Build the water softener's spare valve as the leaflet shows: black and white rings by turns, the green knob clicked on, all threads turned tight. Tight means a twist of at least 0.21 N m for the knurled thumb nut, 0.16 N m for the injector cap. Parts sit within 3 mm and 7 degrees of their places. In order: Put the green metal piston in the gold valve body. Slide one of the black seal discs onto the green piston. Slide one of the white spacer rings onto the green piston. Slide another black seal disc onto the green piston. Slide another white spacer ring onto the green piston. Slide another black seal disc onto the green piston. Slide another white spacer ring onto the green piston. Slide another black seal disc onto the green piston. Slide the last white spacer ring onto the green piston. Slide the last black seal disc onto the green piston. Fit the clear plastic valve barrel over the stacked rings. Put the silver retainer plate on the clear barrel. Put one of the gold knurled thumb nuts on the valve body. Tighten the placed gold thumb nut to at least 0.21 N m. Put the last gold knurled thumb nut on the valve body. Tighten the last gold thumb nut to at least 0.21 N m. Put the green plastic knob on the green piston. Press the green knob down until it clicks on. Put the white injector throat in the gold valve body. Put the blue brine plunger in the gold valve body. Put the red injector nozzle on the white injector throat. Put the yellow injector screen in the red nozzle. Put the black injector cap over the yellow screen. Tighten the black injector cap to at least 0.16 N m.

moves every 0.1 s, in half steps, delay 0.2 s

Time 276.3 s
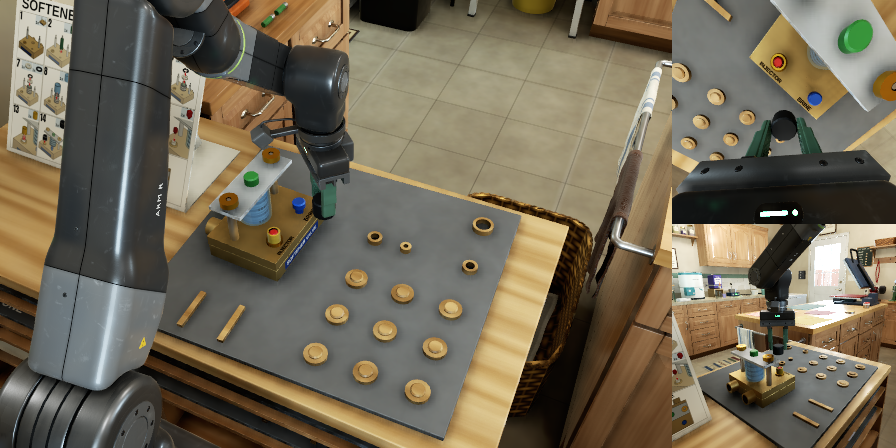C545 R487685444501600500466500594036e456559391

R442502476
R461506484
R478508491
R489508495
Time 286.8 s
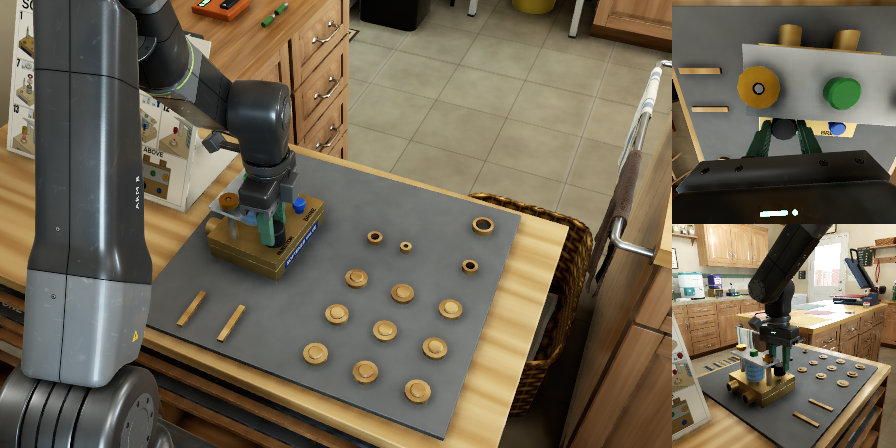C545 R474694439500600500557500582036e449559393

R501500498501592498500
R501500498501556498500
R501500498500520500500
hold
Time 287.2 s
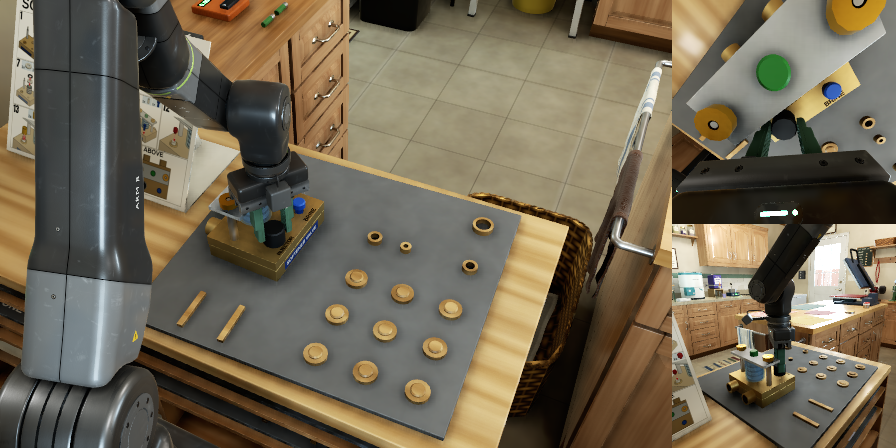C545 R474694439500600500593500536036e449559393

hold
R501500498500498500510
R501500498500498500505
hold
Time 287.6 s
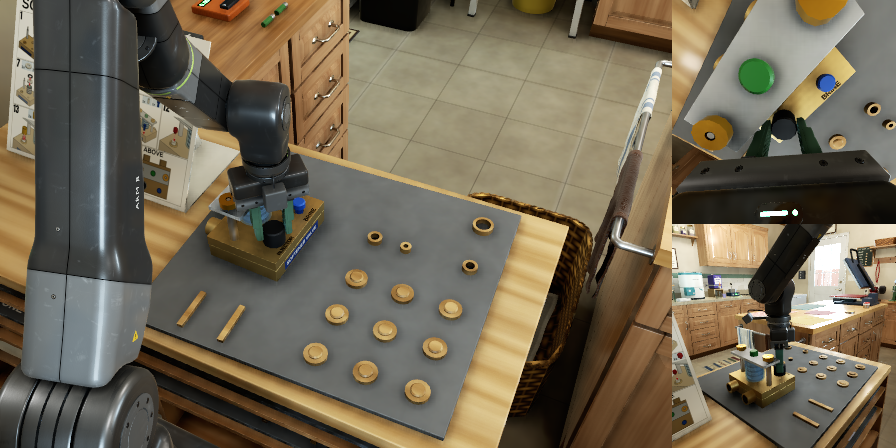C545 R474694439500600500595500533036e449559393

hold
hold
hold
R499498498500478500500
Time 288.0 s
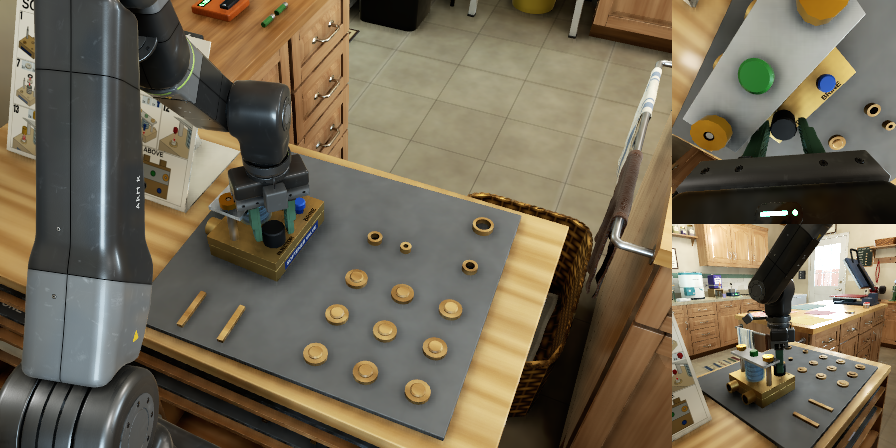C545 R475694439500600500594500533041e450559393

R499498498500438500500
R501498498500412500500
R501498498500404500500
R499498498502402501500
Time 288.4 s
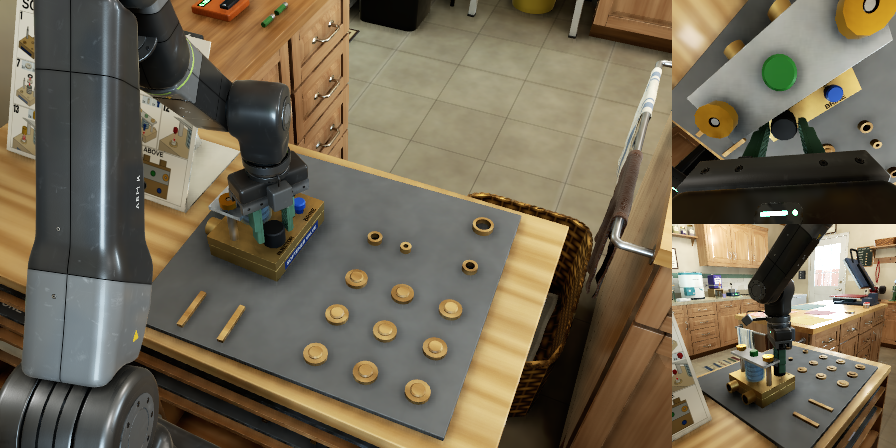C545 R475694439500600499568500574041e449559393

R499498498502402501500
R501498498500402500500
R501498498500402500500
R499500498500424500500
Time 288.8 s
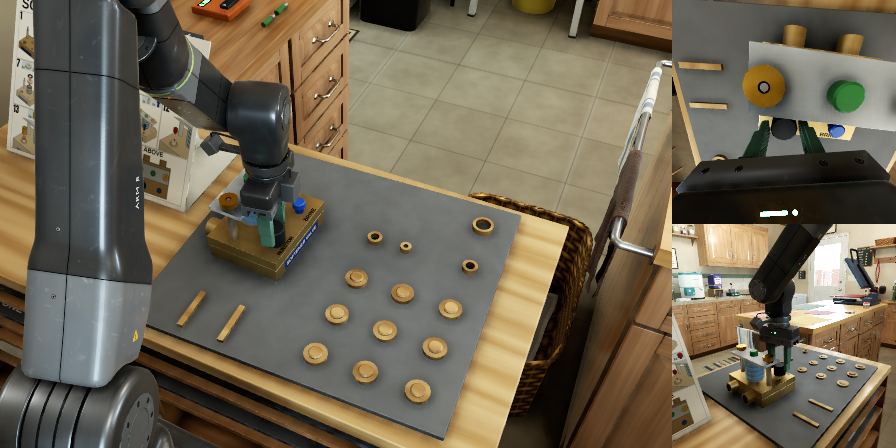C545 R475694439500600500508500600041e449559393

R499500498500464500500
hold
R501498498
hold
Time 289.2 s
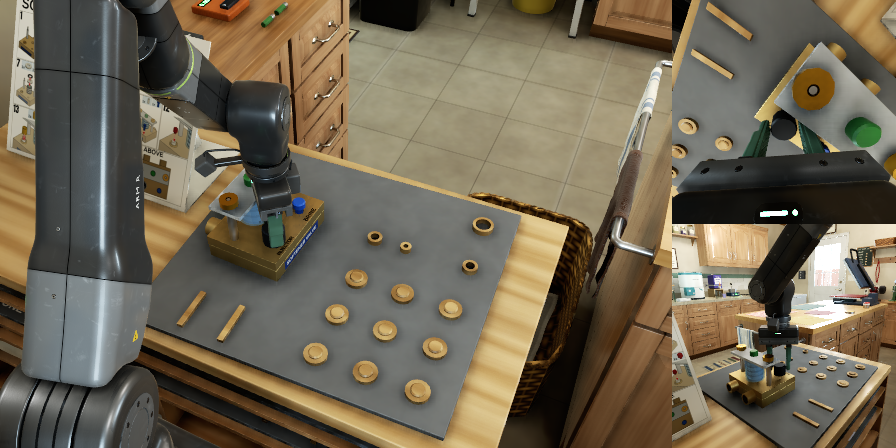C545 R475694439500600500474500597041e449559393

R501498498500500500485
hold
hold
hold
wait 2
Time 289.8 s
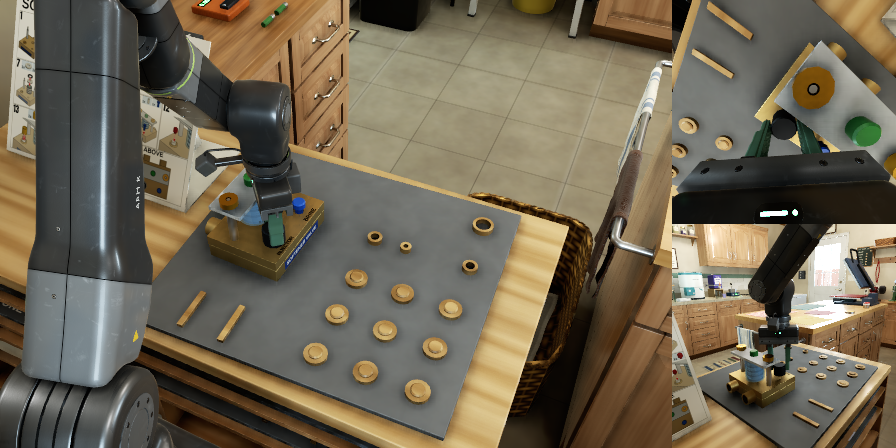C545 R475694439500600500474500597036e449559393

R499498498500522500500
R499498498500562500500
R499498498500590500500
R499498498500598500500
R499498498500598500500
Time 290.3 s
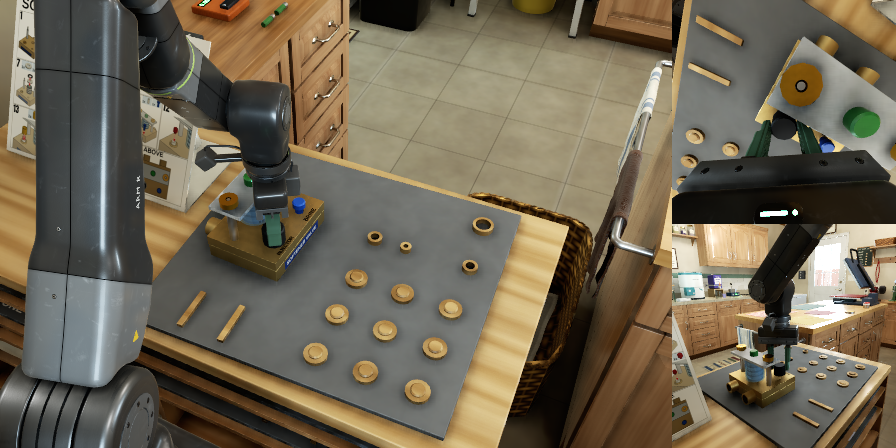C545 R475694439500600500514500599036e449559393

R498498499500598500500
R500498500500598500500
R500498500500598500500
R500498500500576500500
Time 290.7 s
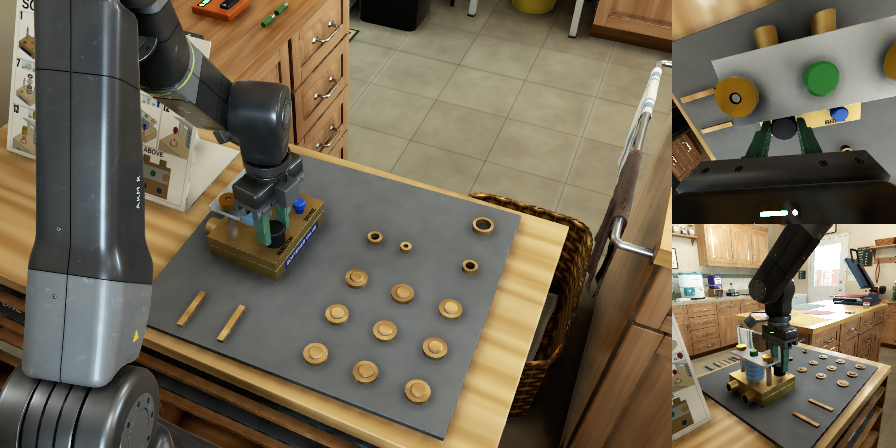C545 R475694439500600500572500570036e449559393

R500498500500536500500
hold
hold
R500498500500500500510
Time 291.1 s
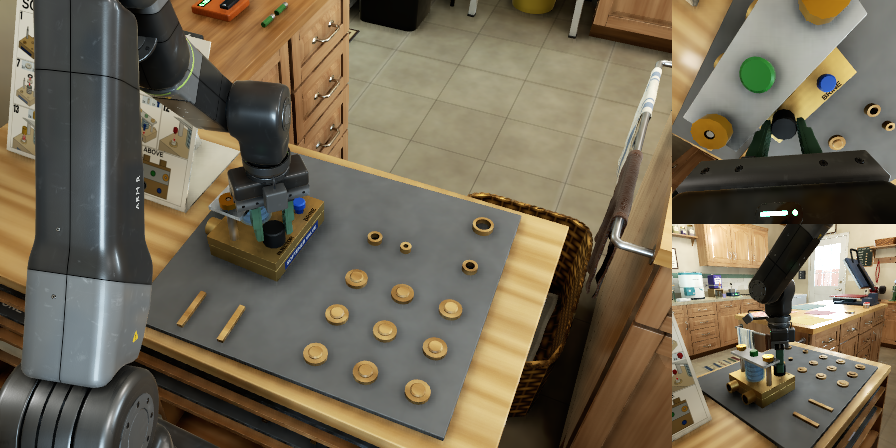C545 R475694439500600500595500532036e449559393

R500498500500500500505
R500498500500498500500
hold
hold
hold
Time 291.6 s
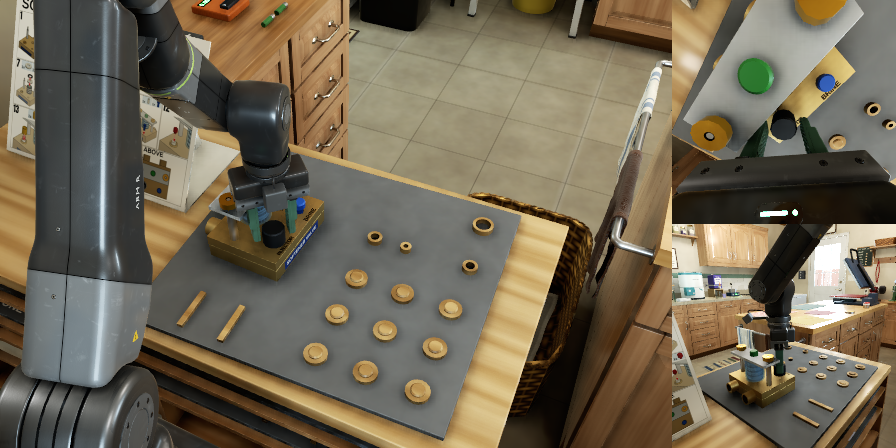C545 R475694439500600500595500533046e449559393

hold
hold
hold
hold
R499500498500494500500
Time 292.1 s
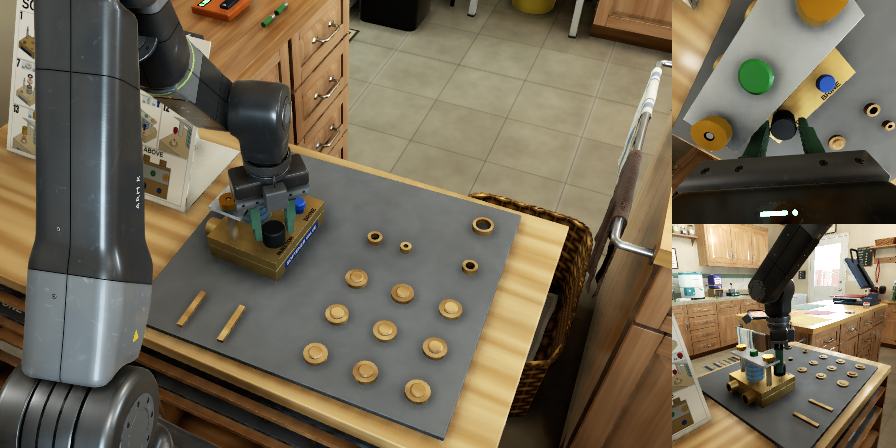C545 R475694440500600500594500533041e449559393

R499500498500458500500
R501498498500420500500
R501498498500406500500
R501498498500404500500
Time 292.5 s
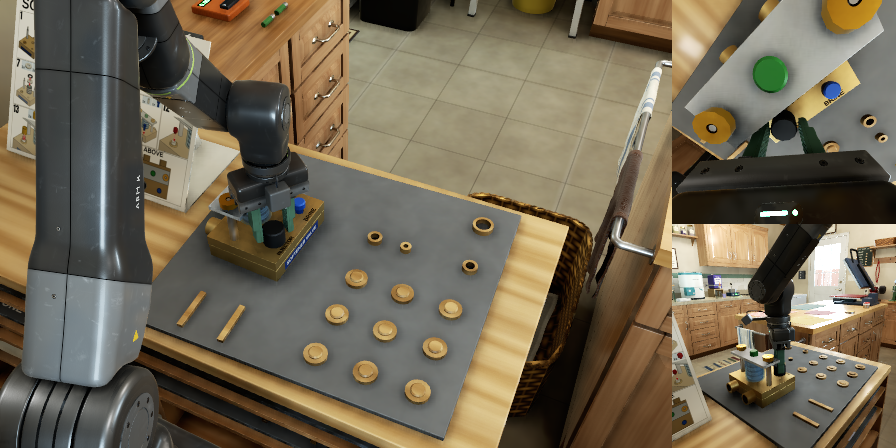C545 R475694440500600500580500560041e449559393

R499498498502402501500
R499498498502402501500
R501498496500402500500
R501500498500408500500
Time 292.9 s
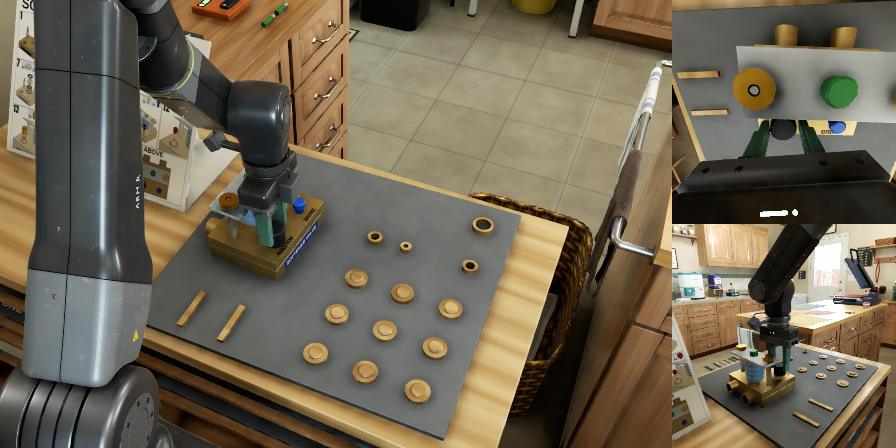C545 R475694439500600500508500600041e449559393

R499500498500444500500
R499498498500480500500
hold
hold
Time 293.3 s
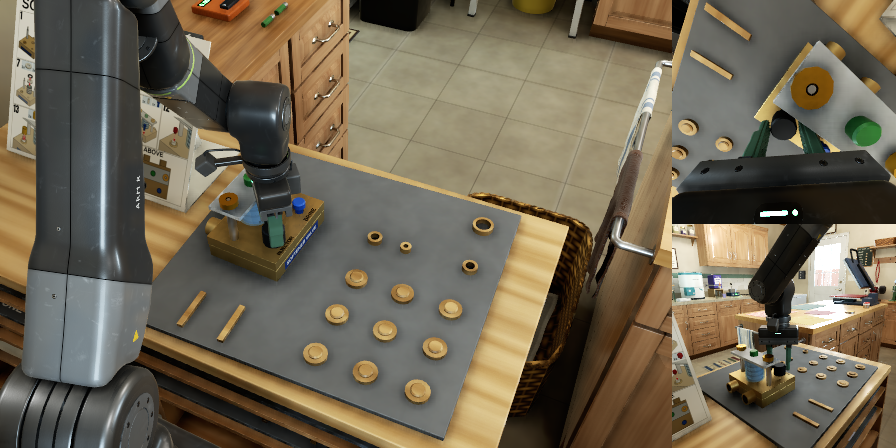C545 R474694439500600500473500596041e449559393

R501498498500502500485
hold
hold
hold
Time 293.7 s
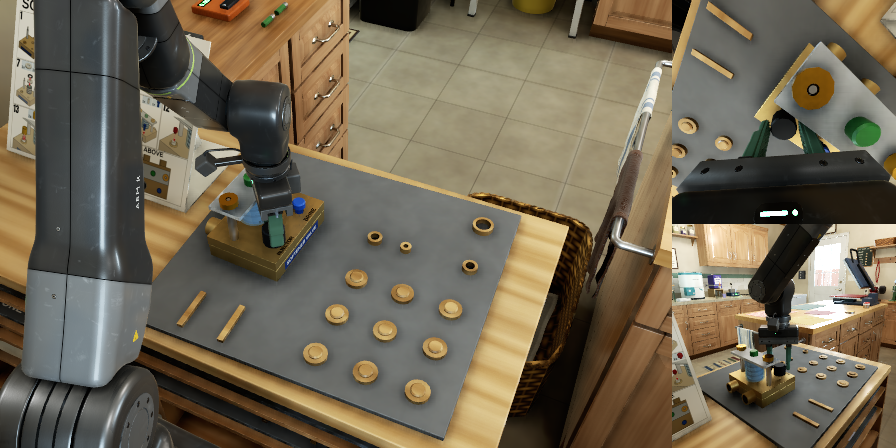C545 R475694439500600500474500597036e449559393

R499500498500506500500
R499500498500542500500
R499500498500578500500
R499500498500594500500
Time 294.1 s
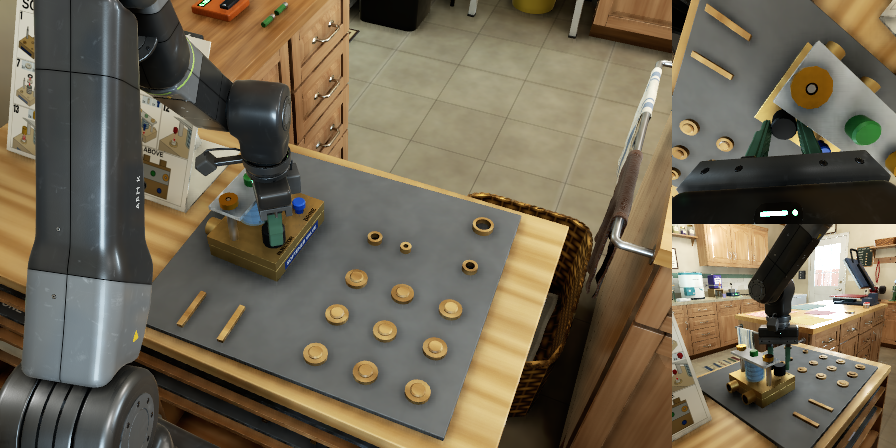C545 R475694439500600500487500599036e449559393

R501500498500598500500
R501500498500598500500
R500500500500598500500
R500500500500598500500
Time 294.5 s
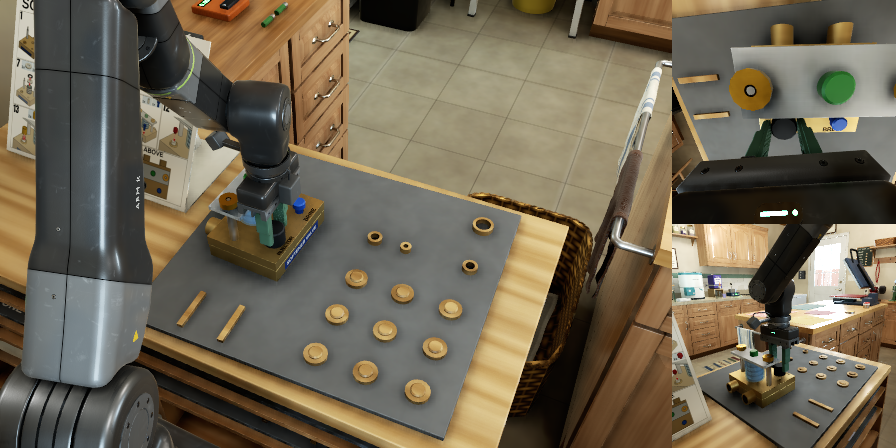C545 R475694439500600500557500582036e450559393

R500500500500592500500
R500500500500558500500
hold
hold
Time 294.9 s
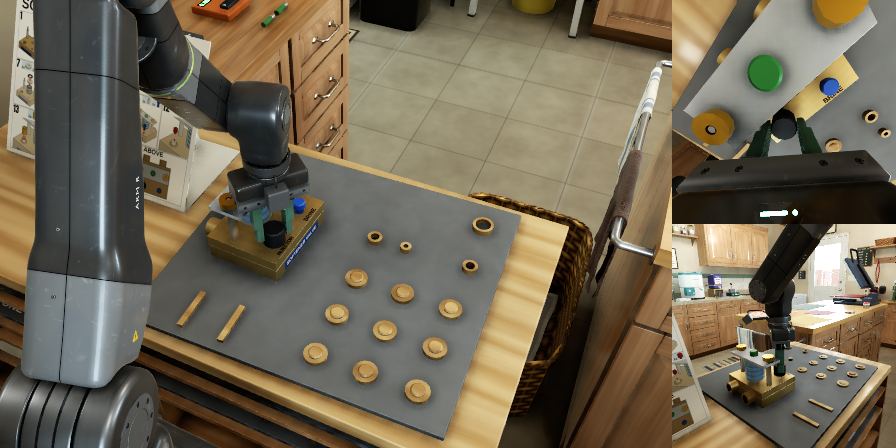C545 R475694439500600500594500534036e449559393

hold
R500500500500500500510
R500500500500500500505
hold
hold
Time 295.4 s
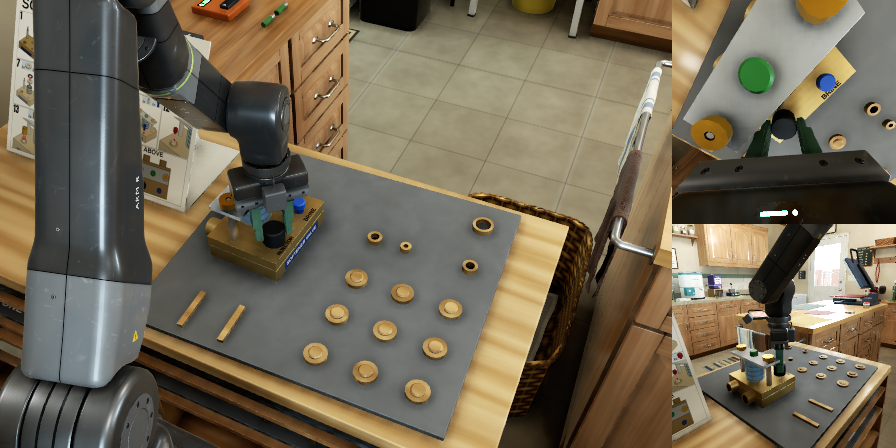C545 R475694439500600500595500532046e449559393

hold
hold
R499498498500476500500
R499498498500438500500
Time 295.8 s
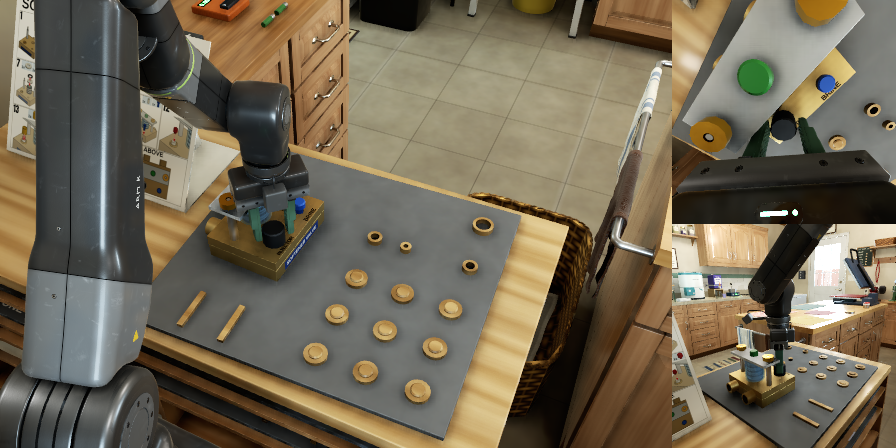C545 R475694440500600500594500535041e449559393

R501498498500412500500
R501498496500402500500
R501498496500402500500
R499498498500402500500
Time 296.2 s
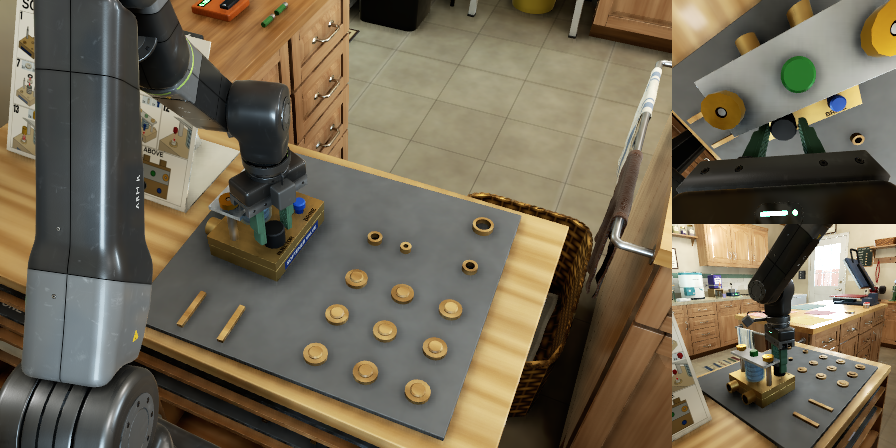C545 R475694439500600500560500580041e449559393

R499500498500402500500
R499500498500402500500
R501498498500424500500
R501498498500464500500
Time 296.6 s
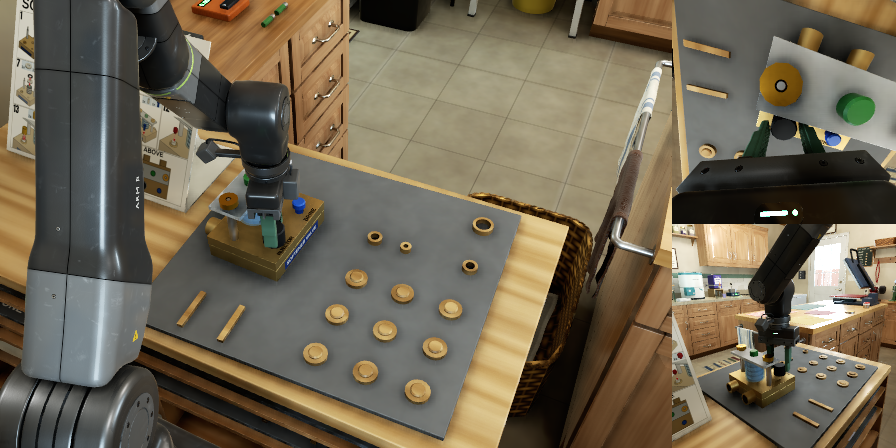C545 R474694439500600500483500598041e449559393

hold
hold
R499498498500500500485
hold
hold
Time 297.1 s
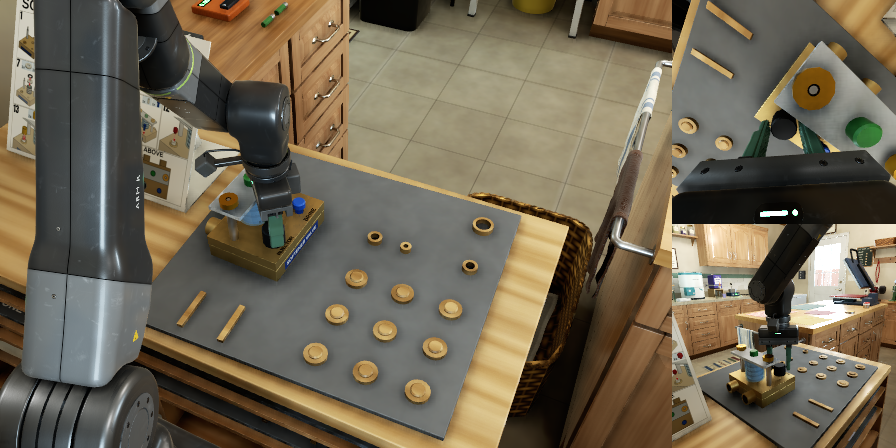C545 R474694439500600500474500596041e449559393

hold
hold
hold
R501498498502508501500
R501500498502542501500
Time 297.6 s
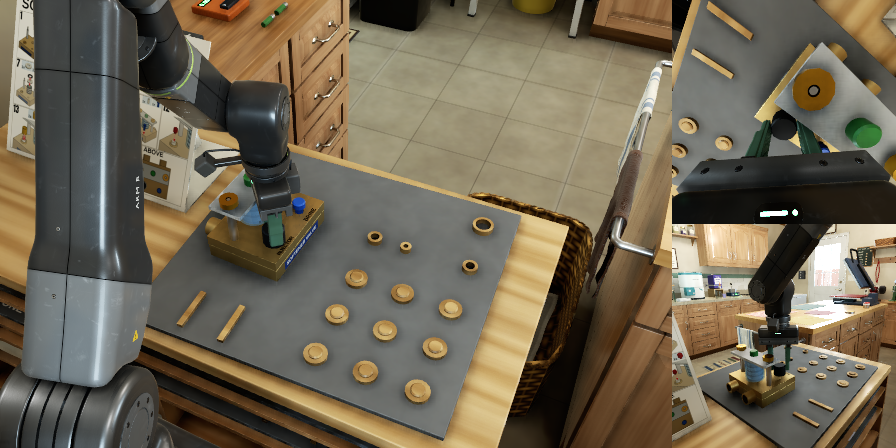C545 R474694439500600500474500596036e449559393

R501500498500578500500
R501500498500596500500
R501500498500598500500
R501500498500598500500
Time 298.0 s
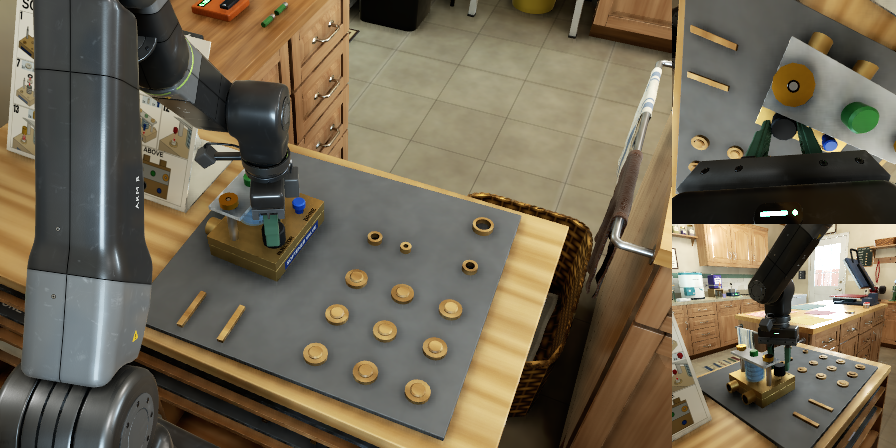C545 R474694439500600500514500599036e449559393

R501500498500598500500
R501500498500598500500
R501500498501592498500
R501500498501556498500
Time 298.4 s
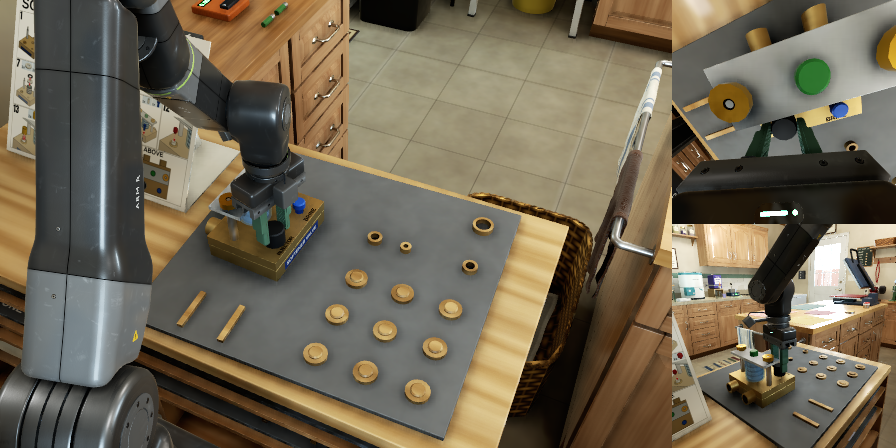C545 R474694439500600500578500563036e450559393

R501500498500518500500
hold
hold
R501498498500500500510
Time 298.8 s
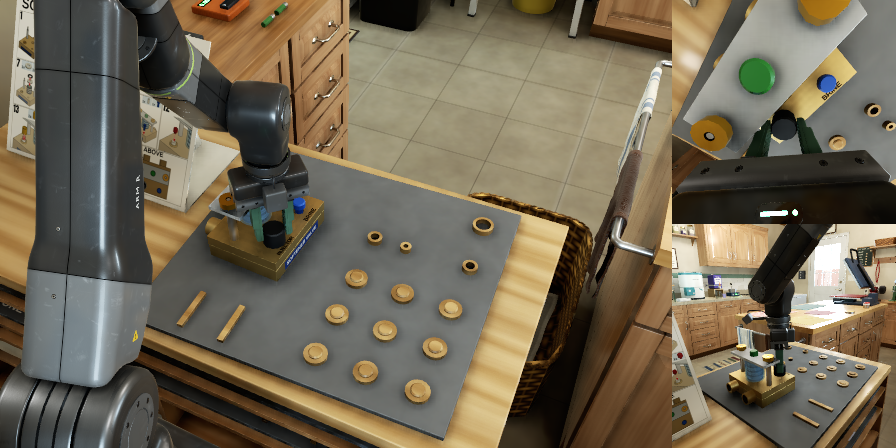C545 R474694439500600500594500533036e449559393

R501498498500500500505
hold
hold
R499500498500478500500
R499500498500438500500
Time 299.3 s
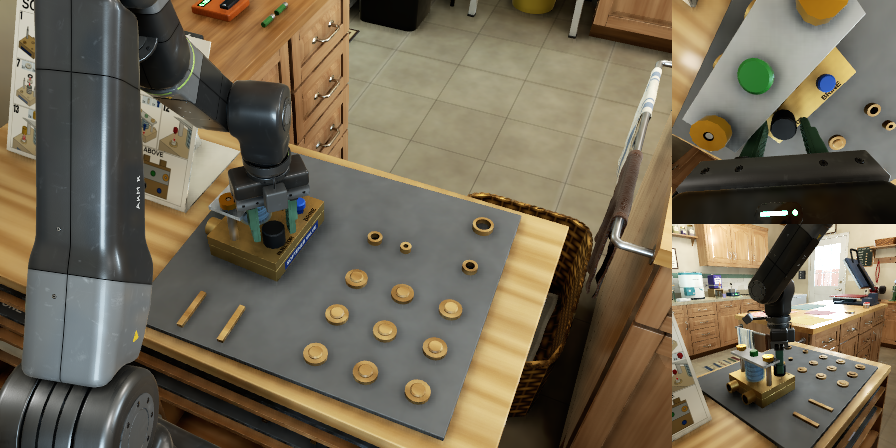C545 R475694439500600500594500535041e450559393

R499498498500410500500
R501498498502404501500
R501498498502402501500
R501498498500402500500
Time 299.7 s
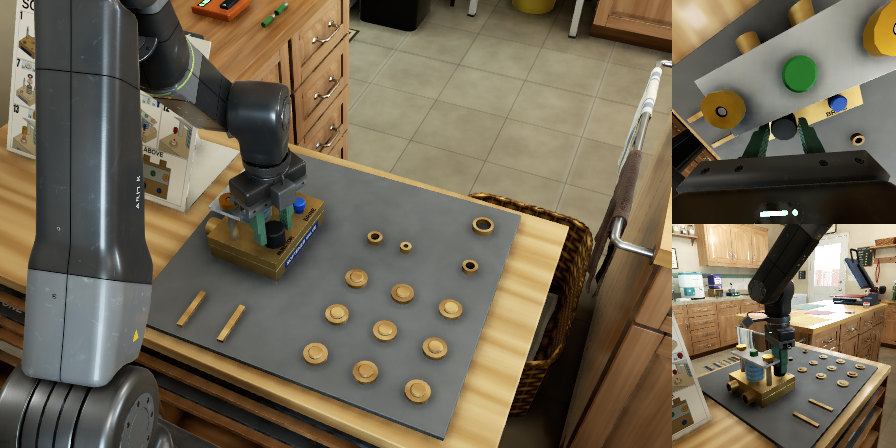C545 R475694439500600500553500585041e449559393

R499498498500402500500
R499500498500402500500
R499500498500424500500
R501498498500464500500
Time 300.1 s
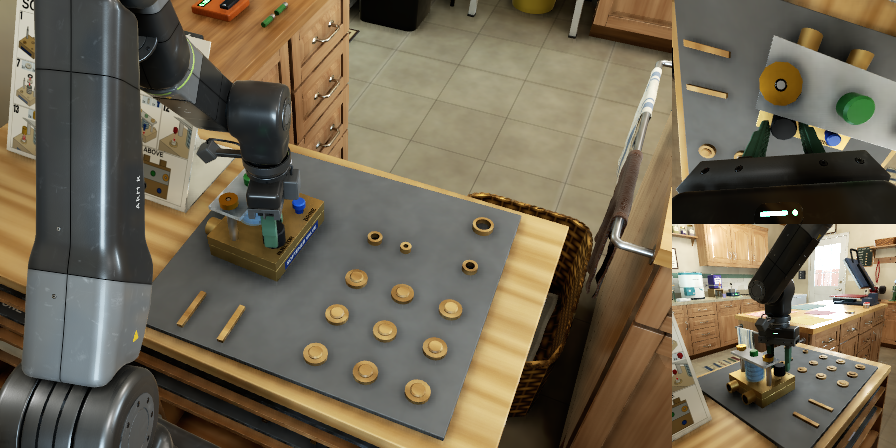C545 R475694439500600500482500598041e449559393

R501498498
hold
hold
R499498498500500500485
hold
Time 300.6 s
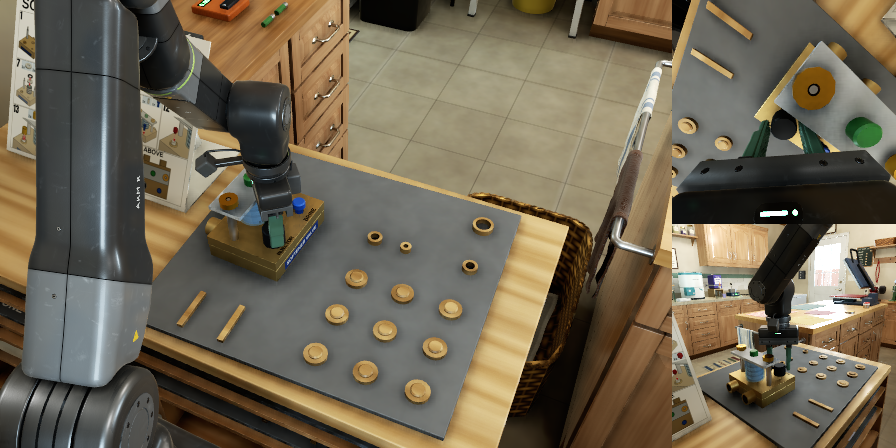C545 R475694439500600500474500596041e449559393

hold
hold
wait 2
R501500498500524500500
R501500498500562500500
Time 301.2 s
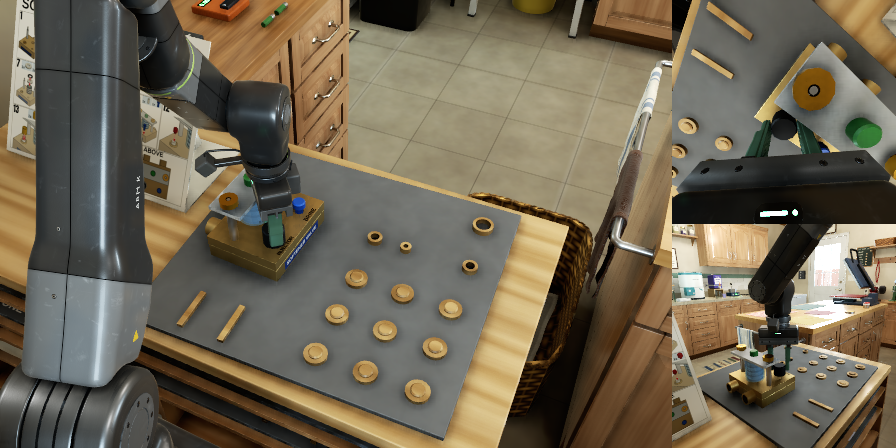C545 R474694439500600500474500596036e449559393

R501500498501588498500
R501500498501598498500
R501500498500598500500
R501500498500598500500
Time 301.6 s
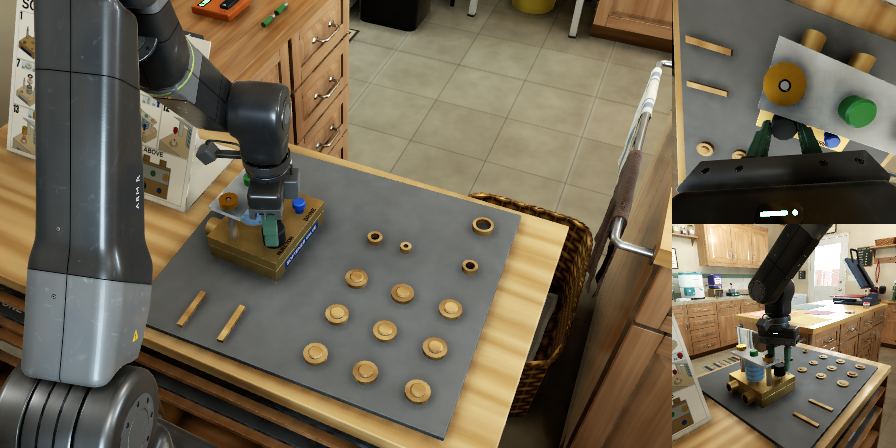C545 R474694439500600500523500597036e449559393

R501500498500598500500
R501500498500598500500
R501500498500576500500
R501500498500536500500
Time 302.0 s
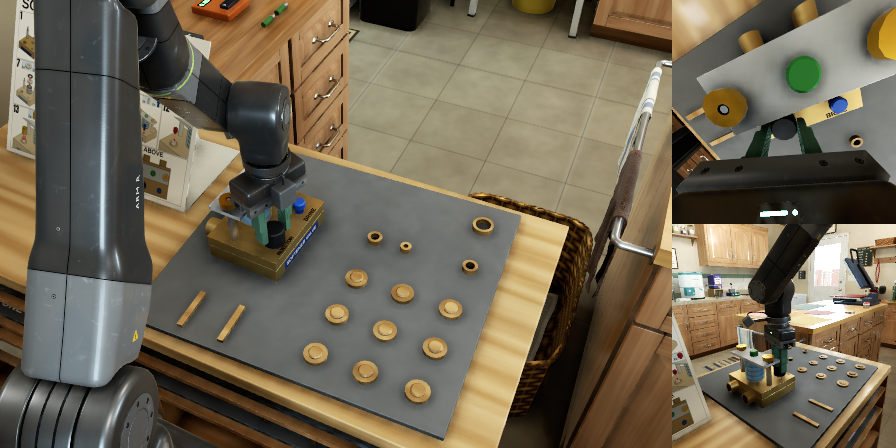C545 R474694439500600500583500555036e449559393

hold
hold
R501500498500500500510
R501500498500500500505
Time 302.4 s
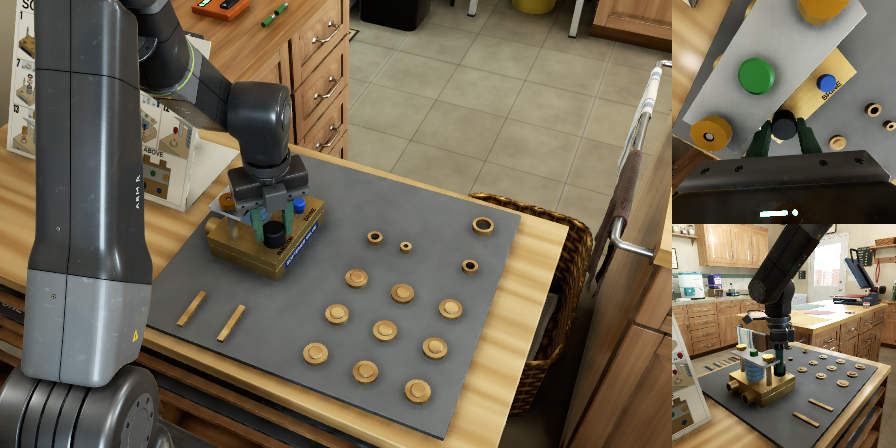C545 R474694439500600500595500533036e449559393

hold
hold
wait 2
R499498498500494500500
R499498498500458500500
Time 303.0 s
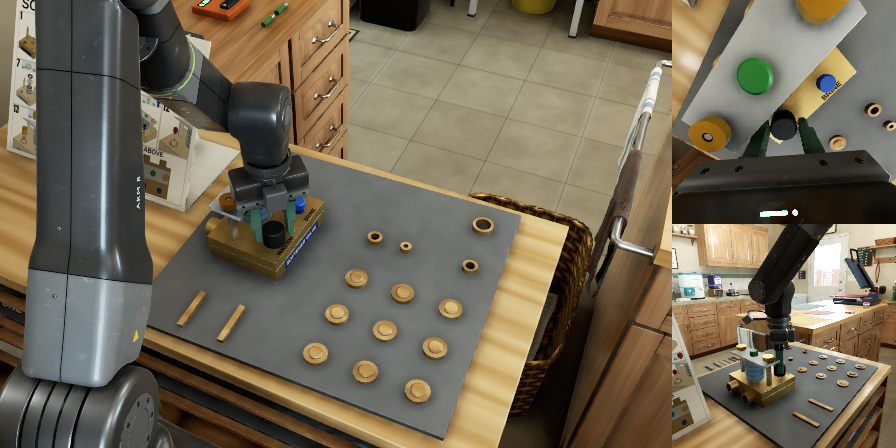C545 R475694439500600500595500533041e450559393

R499498498500420500500
R501498498500406500500
R501498498502404501500
R501498498502402501500
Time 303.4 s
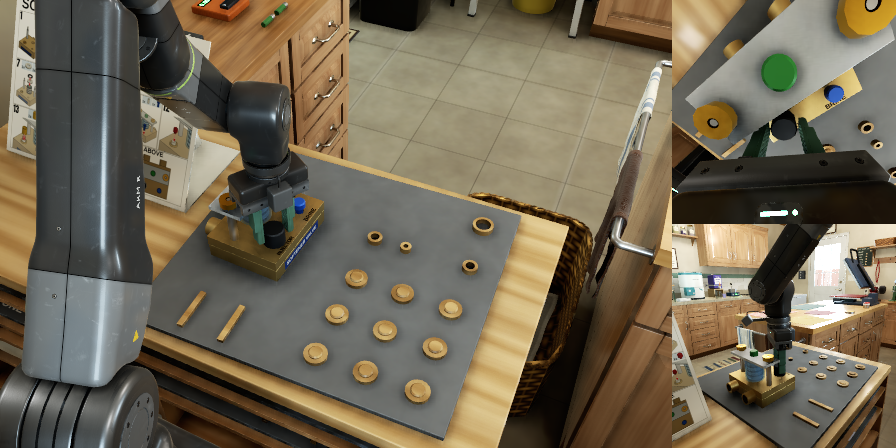C545 R475694439500600499568500574041e449559393

R499498498500402500500
R499498498500402500500
R501500498500408500500
R501500498500444500500
